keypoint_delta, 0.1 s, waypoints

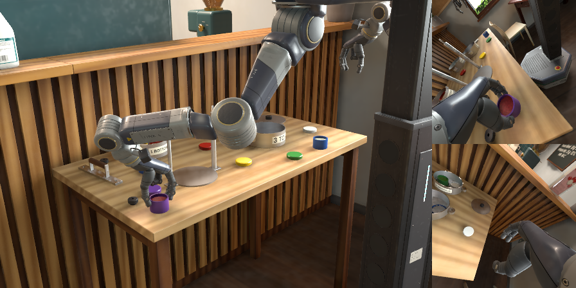R 495 323 1676, 0 100 0, -50 0 87, 53, tips 15 13 124, 24 81 125, 6 81 125, -10 40 66, -22 39 59. L -167 545 1088, 0 100 0, -74 0 -68, 47, tips 15 -15 125, 24 -77 126, 6 -77 126, -10 -40 66, -21 -39 59. Base. Camera 579, -1 34 94, 100 2 0

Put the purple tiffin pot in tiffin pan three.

R500500500498500504502500496t500500500i500500500m500500500r500500500l500500500 L500498500512500511488500489t501484497i499505499m500505498r500499498l500500498 B500500500
